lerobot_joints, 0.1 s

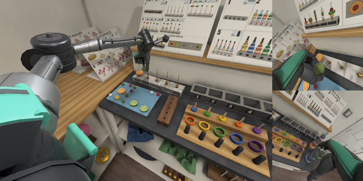R joints 71 56 -41 132 61 -103 58, 441 -176 281, 0 0 -100, 100 0 0, 96, tips 15 -12 123, 21 106 124, 4 106 125, -13 107 122, -28 104 102. L joints 106 60 -106 82 59 -73 88, 612 442 153, 6 -4 -100, -53 -85 1, 23, tips 15 -20 124, 15 -73 125, 7 -43 68, -10 -41 61, -21 -40 55. Torso joints 236. Base. Head 41 35. Camera 125 58 516, 53 53 -66, 65 -76 -9
{"right_j1.pos": 71.4, "right_j2.pos": 56.1, "right_j3.pos": -41.3, "right_j4.pos": 132.1, "right_j5.pos": 61.1, "right_j6.pos": -102.9, "right_j7.pos": 58.3, "right_grip.pos": 100, "right_thumb_x.pos": 14.9, "right_thumb_y.pos": -12.0, "right_thumb_z.pos": 123.1, "right_index_x.pos": 21.1, "right_index_y.pos": 105.6, "right_index_z.pos": 124.2, "right_middle_x.pos": 3.9, "right_middle_y.pos": 106.3, "right_middle_z.pos": 125.3, "right_ring_x.pos": -12.6, "right_ring_y.pos": 106.7, "right_ring_z.pos": 121.6, "right_little_x.pos": -28.2, "right_little_y.pos": 104.4, "right_little_z.pos": 102.2, "left_j1.pos": 106.4, "left_j2.pos": 60.1, "left_j3.pos": -106.5, "left_j4.pos": 82.2, "left_j5.pos": 58.7, "left_j6.pos": -73.4, "left_j7.pos": 88.5, "left_grip.pos": 24, "left_thumb_x.pos": 14.8, "left_thumb_y.pos": -19.8, "left_thumb_z.pos": 124.3, "left_index_x.pos": 14.6, "left_index_y.pos": -72.7, "left_index_z.pos": 125.2, "left_middle_x.pos": 6.5, "left_middle_y.pos": -43.4, "left_middle_z.pos": 68.5, "left_ring_x.pos": -10.3, "left_ring_y.pos": -41.2, "left_ring_z.pos": 60.6, "left_little_x.pos": -21.4, "left_little_y.pos": -40.4, "left_little_z.pos": 54.9, "t1.pos": 236.1, "forward.pos": 0.0, "left.pos": 0.0, "turn_left.pos": 0.0, "pan.pos": 40.8, "tilt.pos": 35.4}

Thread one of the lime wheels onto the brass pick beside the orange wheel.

{"right_j1.pos": 71.4, "right_j2.pos": 56.1, "right_j3.pos": -41.3, "right_j4.pos": 132.1, "right_j5.pos": 61.1, "right_j6.pos": -102.9, "right_j7.pos": 58.4, "right_grip.pos": 100, "right_thumb_x.pos": 14.9, "right_thumb_y.pos": -12.0, "right_thumb_z.pos": 123.1, "right_index_x.pos": 21.1, "right_index_y.pos": 105.6, "right_index_z.pos": 124.2, "right_middle_x.pos": 3.9, "right_middle_y.pos": 106.3, "right_middle_z.pos": 125.3, "right_ring_x.pos": -12.6, "right_ring_y.pos": 106.7, "right_ring_z.pos": 121.6, "right_little_x.pos": -28.2, "right_little_y.pos": 104.3, "right_little_z.pos": 102.2, "left_j1.pos": 105.5, "left_j2.pos": 57.5, "left_j3.pos": -105.6, "left_j4.pos": 75.4, "left_j5.pos": 59.7, "left_j6.pos": -71.3, "left_j7.pos": 84.8, "left_grip.pos": 9, "left_thumb_x.pos": 15.0, "left_thumb_y.pos": -23.7, "left_thumb_z.pos": 123.7, "left_index_x.pos": 15.0, "left_index_y.pos": -68.2, "left_index_z.pos": 124.7, "left_middle_x.pos": 6.5, "left_middle_y.pos": -43.4, "left_middle_z.pos": 69.1, "left_ring_x.pos": -10.5, "left_ring_y.pos": -41.4, "left_ring_z.pos": 60.5, "left_little_x.pos": -21.0, "left_little_y.pos": -40.4, "left_little_z.pos": 54.7, "t1.pos": 236.0, "forward.pos": 0.0, "left.pos": 0.1, "turn_left.pos": 0.0, "pan.pos": 40.8, "tilt.pos": 35.4}
